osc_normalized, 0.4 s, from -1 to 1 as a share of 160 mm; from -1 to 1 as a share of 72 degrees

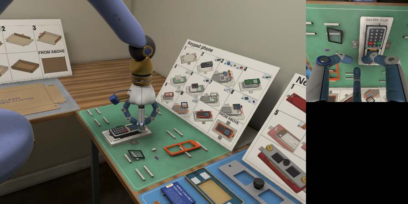R 536 -41 878, 4 0 -100, 44 90 1, 26, tips 0 -20 133, 18 10 133, -19 11 133. Camera 205 -631 1293, 48 76 -44, 86 -50 7

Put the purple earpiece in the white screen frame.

[0.000, -0.481, -0.049, 0.000, 0.021, 0.049, 0.70, 0.000, 0.010, 0.003, -0.017, -0.012, 0.003, 0.018, -0.012, 0.003]
